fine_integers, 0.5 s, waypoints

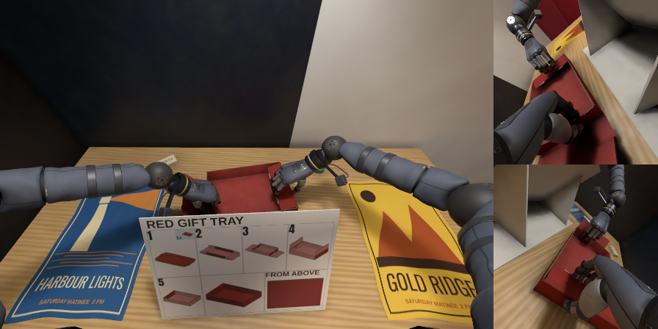R 509 -140 854, -2 11 -99, -17 98 11, 44, tips 15 17 124, 21 76 126, 4 76 125, -13 77 122, -27 78 109. L 451 128 837, 0 0 -100, -17 99 0, 0, tips 15 -40 124, 21 -53 125, 3 -53 125, -12 -53 121, -27 -50 109. Base. Head 0 49. Camera 128 0 1441, 66 0 -75, 0 -100 0
50938,-13955,85439,2730,-31118,-1771,4352,1531,1741,12449,2111,7585,12566,406,7601,12482,-1274,7652,12154,-2716,7828,10934,45062,12807,83716,-2700,31261,19,0,1518,-4045,12374,2062,-5345,12462,349,-5293,12522,-1214,-5269,12116,-2726,-4970,10937,0,0,0,-11,8521

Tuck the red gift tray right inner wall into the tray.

51007,-13932,84848,2760,-31341,255,4162,1578,1988,12429,2109,7594,12567,400,7631,12504,-1277,7634,12150,-2722,7810,10935,45082,12780,83675,-2729,31275,19,0,1718,-6046,11474,2005,-4385,12048,445,-4645,12183,-1214,-5168,12115,-2734,-5002,10935,84,0,1,-11,8550
